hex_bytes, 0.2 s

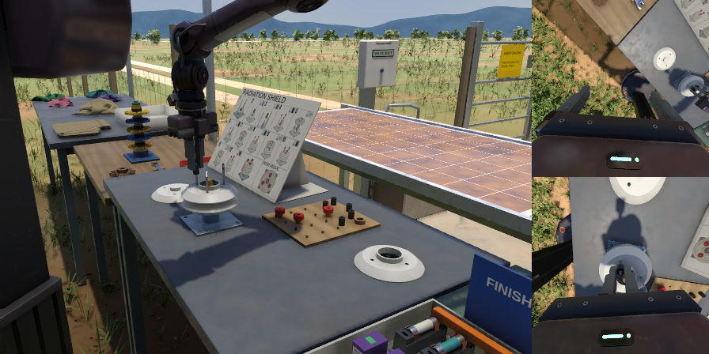R -170 295 987, 0 100 0, 71 0 71, 13. L -527 -4 1223, 0 100 0, 94 0 -34, 110. Base. Camera 440, 0 32 95, 100 0 0

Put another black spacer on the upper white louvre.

8088068E0800800800FFF800800800800800800000800800800
